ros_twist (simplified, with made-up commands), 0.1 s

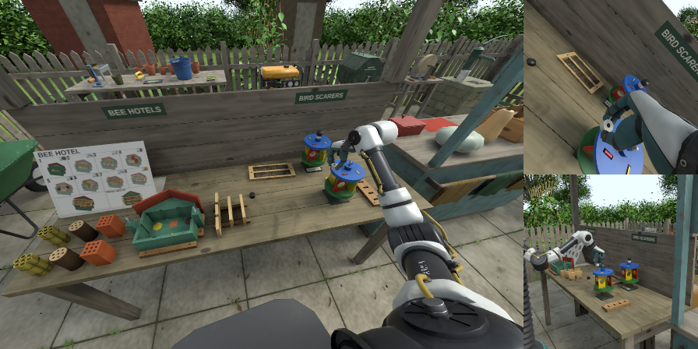R 528 -489 224, 0 0 -100, 100 9 0, 16, tips 15 28 125, 24 58 126, 6 59 126, -10 42 56, -22 42 51. Base. Camera 80 -31 689, 70 -22 -68, -30 -95 0

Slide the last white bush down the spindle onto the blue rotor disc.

twist: {linear: {x: -0.005, y: -0.173, z: 0.098}, angular: {x: 0.00, y: 0.00, z: 0.00}}
gripper: {position: 0.001}
thumb: {thumb_x: 0.000, thumb_y: 0.000, thumb_z: 0.000}
index: {index_x: 0.000, index_y: 0.000, index_z: 0.000}
middle: {middle_x: 0.000, middle_y: 0.000, middle_z: 0.000}
ring: {ring_x: 0.000, ring_y: 0.000, ring_z: 0.000}
little: {little_x: 0.000, little_y: 0.000, little_z: 0.000}
cmd_vel: {linear: {x: 0.000, y: 0.000}, angular: {z: 0.00}}
